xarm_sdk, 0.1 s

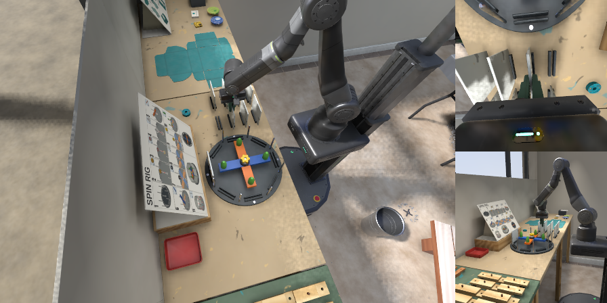R 447 -223 104, 0 0 -100, 100 -8 0, 4. Base. Camera 692 405 917, -17 -45 -88, -95 31 2
arm.set_servo_cartesian([446.5, -222.7, 103.7, -179.9, 0.1, 85.5])
arm.set_gripper_position(33)
base.move(0.0, 0.0, 0.0)

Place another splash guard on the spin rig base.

arm.set_servo_cartesian([448.1, -220.8, 135.9, -179.9, 0.1, 85.5])
arm.set_gripper_position(2)
base.move(0.0, -0.1, 0.0)
